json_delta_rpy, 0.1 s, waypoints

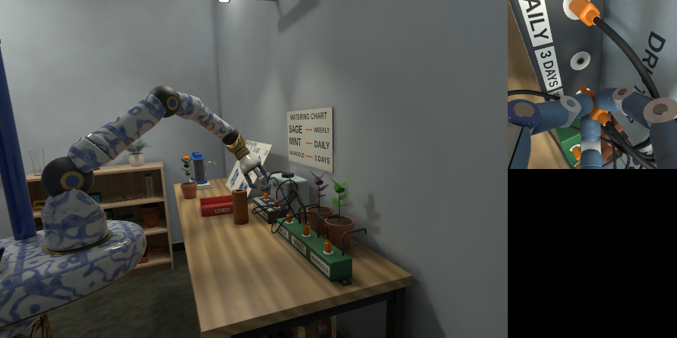R 701 17 116, 32 -45 -83, 51 -66 55, 7, tips 0 -8 143, 12 5 145, -12 5 145. Base. Camera 37 -853 384, 57 81 -17, 81 -58 -5

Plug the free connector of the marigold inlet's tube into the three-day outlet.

{"arm": {"position": {"x": 13.8, "y": -3.1, "z": -14.0}, "rotation": {"roll": 0.0, "pitch": -0.8, "yaw": 0.3}, "grip": 0.00, "thumb": {"thumb_x": 0.0, "thumb_y": 10.0, "thumb_z": -6.0}, "index": {"index_x": -20.0, "index_y": -9.0, "index_z": -13.0}, "middle": {"middle_x": 21.0, "middle_y": -10.0, "middle_z": -13.0}}, "base": {"forward": 0.7, "left": 0.2, "turn_left": 0.0}}
